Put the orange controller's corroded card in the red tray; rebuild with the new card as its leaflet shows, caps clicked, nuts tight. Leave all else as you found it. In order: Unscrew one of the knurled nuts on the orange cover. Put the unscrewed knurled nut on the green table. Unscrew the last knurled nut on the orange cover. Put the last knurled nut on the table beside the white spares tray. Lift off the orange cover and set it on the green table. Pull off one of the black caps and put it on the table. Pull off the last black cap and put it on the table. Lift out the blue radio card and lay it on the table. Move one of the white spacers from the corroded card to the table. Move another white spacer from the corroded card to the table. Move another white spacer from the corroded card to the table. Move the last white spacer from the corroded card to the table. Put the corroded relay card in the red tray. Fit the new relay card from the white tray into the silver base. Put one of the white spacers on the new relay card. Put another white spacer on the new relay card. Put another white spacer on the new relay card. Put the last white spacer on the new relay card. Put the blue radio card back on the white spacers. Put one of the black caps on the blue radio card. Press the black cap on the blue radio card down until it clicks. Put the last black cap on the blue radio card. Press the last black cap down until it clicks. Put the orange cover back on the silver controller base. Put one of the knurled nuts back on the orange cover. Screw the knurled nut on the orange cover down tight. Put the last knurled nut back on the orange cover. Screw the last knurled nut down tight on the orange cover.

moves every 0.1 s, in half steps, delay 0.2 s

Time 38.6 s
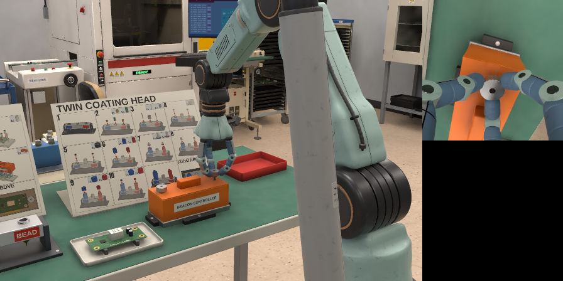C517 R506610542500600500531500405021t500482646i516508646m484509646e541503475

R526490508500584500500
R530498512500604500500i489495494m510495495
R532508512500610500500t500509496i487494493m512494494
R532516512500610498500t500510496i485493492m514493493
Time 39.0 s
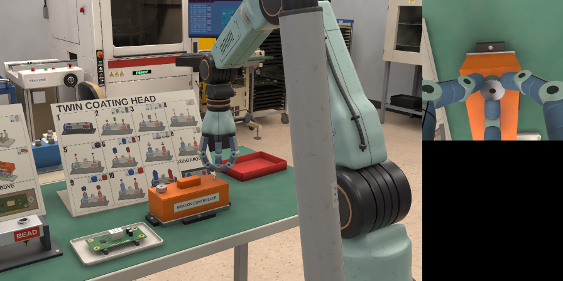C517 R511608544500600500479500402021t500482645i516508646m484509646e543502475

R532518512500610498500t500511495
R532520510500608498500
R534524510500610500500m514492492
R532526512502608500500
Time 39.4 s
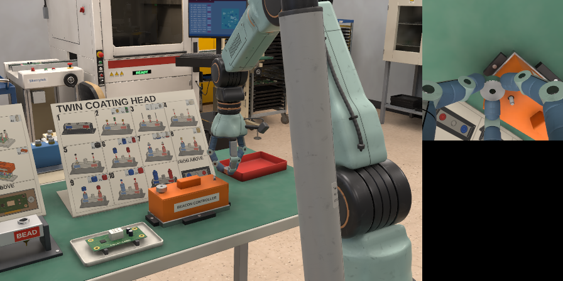C517 R518612546500600499413500450020t500482645i515509646m484509646e544503477

R532528512502608498500
R530534510500608498500
R530542510500608500500
R528554510500598500500
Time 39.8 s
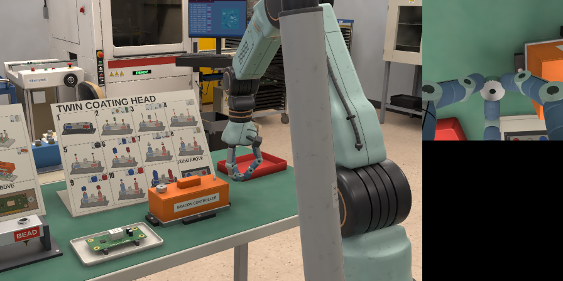C517 R525619549500600500404500530020t500482645i515509646m484509646e545505481

R524562510502580500500
R514552506502548500500
R504530500
R500512498500502500500t500508496i487494493m512495494
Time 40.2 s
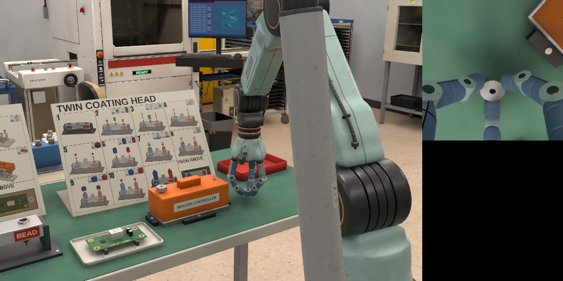C517 R530631551500600500437500577020t500482645i515509646m484509646e545509488

R500502500t500506497i490496495m510496495
R500500500
hold
R500500500t500505498i492496496m508496496
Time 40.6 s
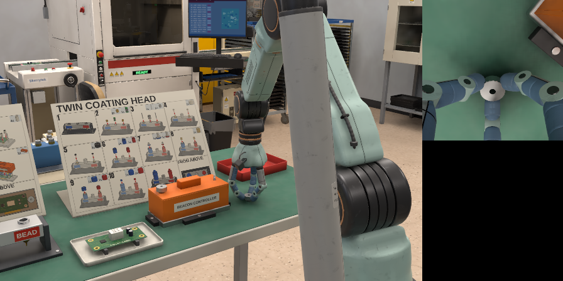C517 R530632550500600500437500578020t500482645i515509646m483509646e544510489

Rt500502499i497499499m503499499
Rt500499500i501500500m499501500
Rt500497500i503502500m497502500
Rt500495500i504502500m496502500
hold
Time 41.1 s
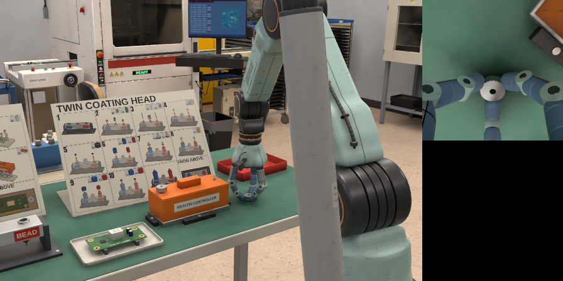C517 R530632550500600500437500578023t500481645i517510646m482510646e544510489

Ri504502500
Rt500498501m498501501
R500496500t500498501
R500486500
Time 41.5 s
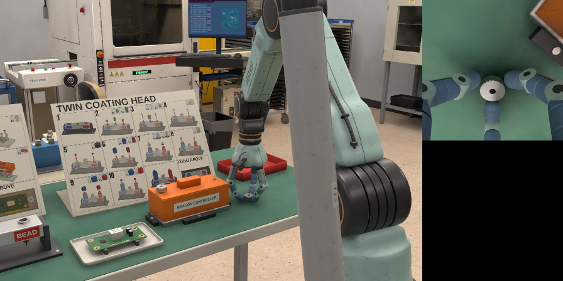C517 R530632550500600500437500578032t500476645i521512646m479512646e544510489

R498470498500504500500m499501500
R488440494500518500500t500499500
R474416488500536500500
R456414476500564500500
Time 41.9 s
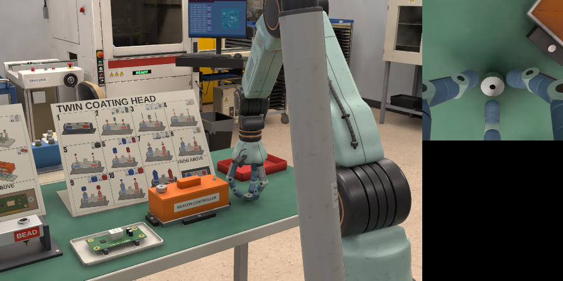C517 R530627550500600500440500580035t500475646i522513646m478513647e545507484

R440426468500586500500
R430440466500598500500
R428456464500602500500
R430466464498602500500
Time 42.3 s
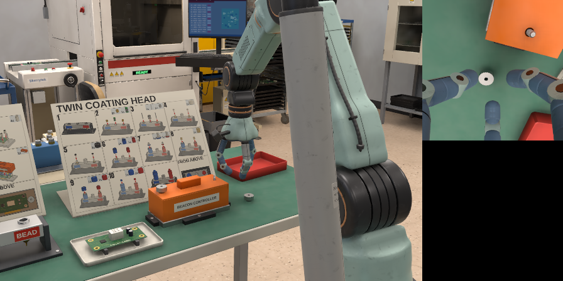C517 R519610545500600501488499599036t500474646i522513646m477513646e545501473

R430472464498602502500
R428480464500604502500
R428486464500604500500
R428490464500604500500
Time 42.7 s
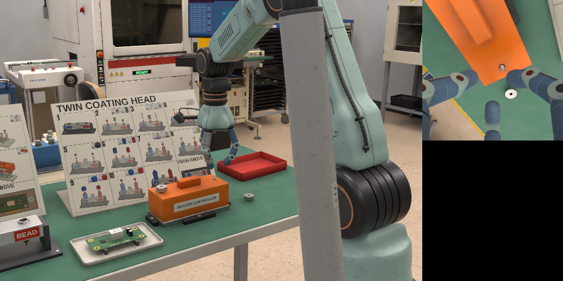C517 R503602537500600500561500579036t500474646i522513646m477513646e542500469

R428496464500604500500
R428504464500602502500
R428514464500602502500
R436534466500594500500
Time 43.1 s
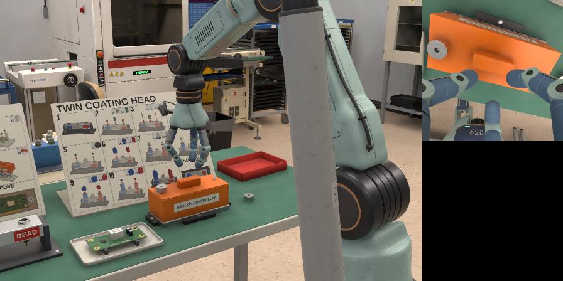C517 R487601528501600500599499514036t500474646i522513646m477513646e537501468

R446552472500580500500
R468554484500548502500
R490544496500518502500
R500524500
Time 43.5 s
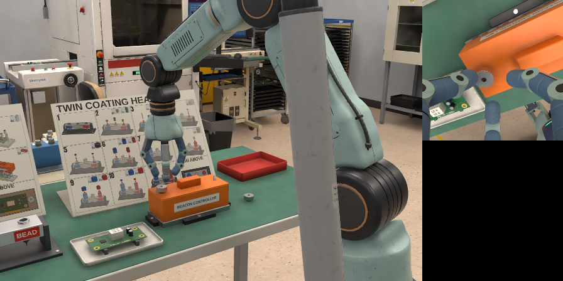C517 R474609522501600500588499452036t500474646i522513646m477513646e530505470

R500508500
hold
hold
Rt500504500i497498500m504498500
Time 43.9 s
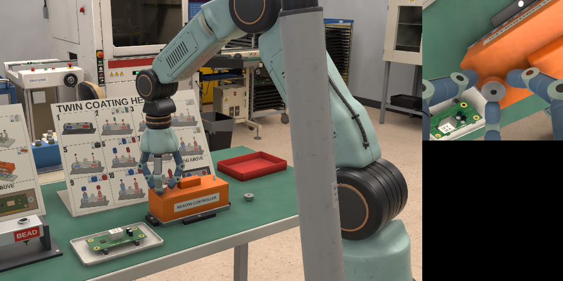C517 R474614521500600500586500449036t500474646i522513646m477513646e529506471

hold
Rt500504500m504498500
Rt500504500i497498500m504497500
Rt500504500i497498500m504497500
Rt500504500i497498500m504498500
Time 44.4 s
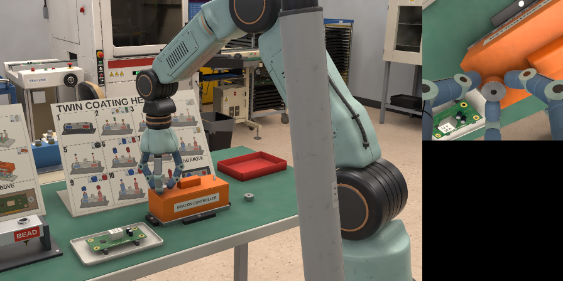C517 R474614521500600500586500449028t500478646i519511646m481511647e529506471

Rt500501500i499500500m502499499
Rt500503498i494497497m507496496
Rt500507497i490495495m512493494
Rt500507497i490494495
R500500500500498500500
R500500500500490500500
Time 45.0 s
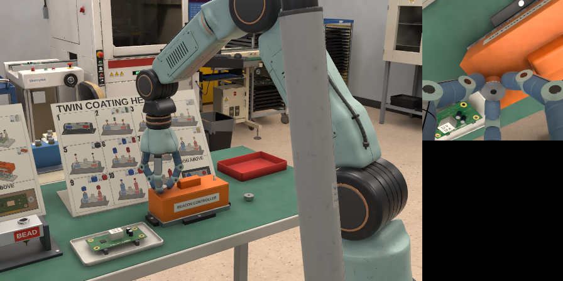C517 R474614521500600500586500449021t500483646i517509646m483510646e529506471

R500498500500478500500i490496495
R500498500500440500500
R500498500500400500500m512495494
R500498500500384500500t500506497i491494496m513496494
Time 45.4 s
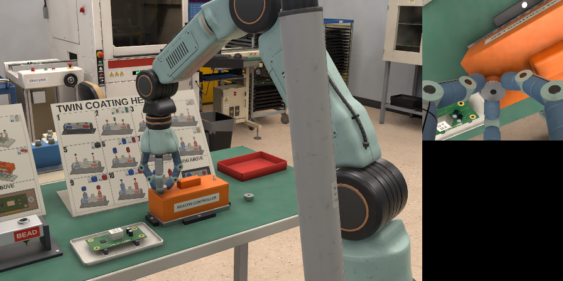C517 R474614521500600500592500461020t500483646i516509645m483508646e529506471

R502498500500382500500t500508496i490493495m515495493
R502498500500382500500t500509496i488492494m517494492
R500498502500382500500t500510495i487493493m517494491
R500498502498380500500
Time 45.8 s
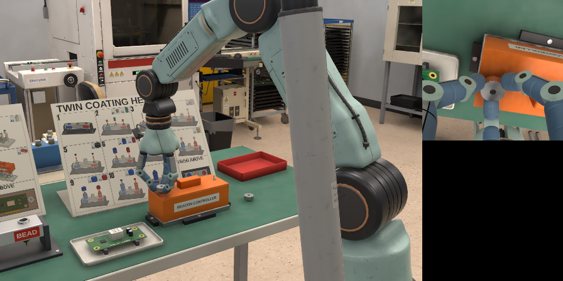C517 R474614521500600500589500545020t500483646i516508645m483508646e529506471

R500498502498382500500i488493493
R502498502500380500500
R502498502500380502500
R500498502500382500500
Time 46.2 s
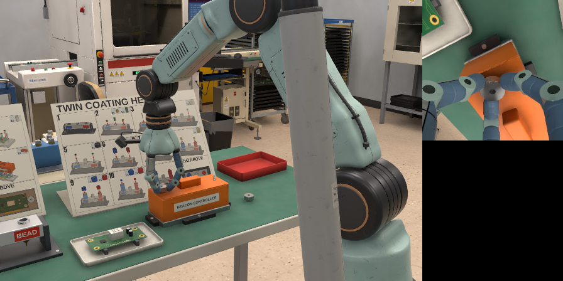C517 R474614521500600500520500598020t500482646i516508645m483508646e529506471

R500498502500382500500
R500498502498380500500i487494493m516495493
R500498502498380500500
R500498502500382500500
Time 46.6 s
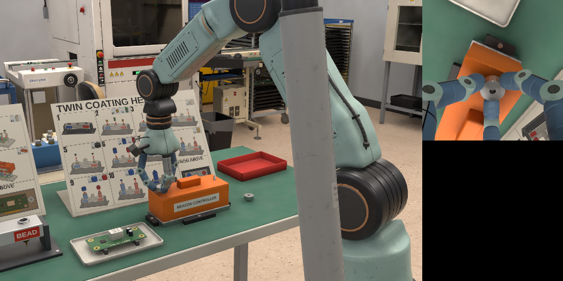C517 R474614521500600500436500577020t500482645i516508645m484508646e529506471

R500498502500382500500
R498498502500382500500
R498498502500380500500
R498498502500380500500
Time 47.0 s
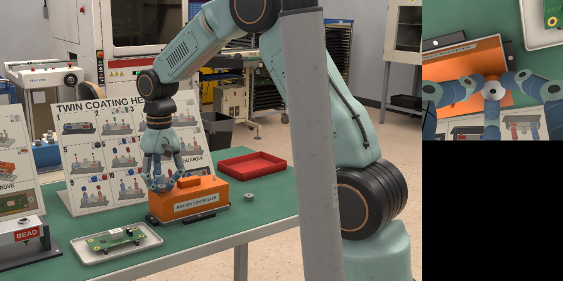C517 R474614521500600500400500498020t500483645i517508645m484508646e529506471

R498498500500382500500
R498498500500382500500
R500498500500380500500
R500498500500380500500
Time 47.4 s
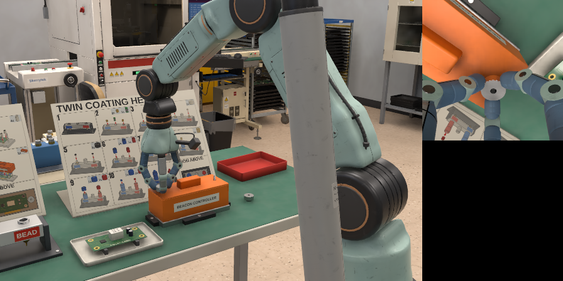C517 R474614521500600500439500421020t500483645i517508645m484509646e529506471

R500498500498382500500
R500498500498382500500i485494492m515494492
R500498500500388500500
R500498500500430500500
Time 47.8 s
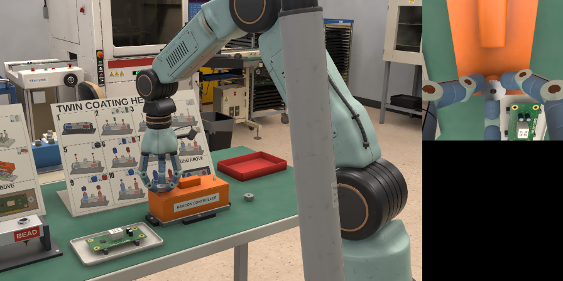C517 R474613521500600500524500403020t500483645i517508645m484509646e529506471

R500498500500476500500
Rt500507496i488495494m513495493
Rt500505498i491496496m511497495
hold
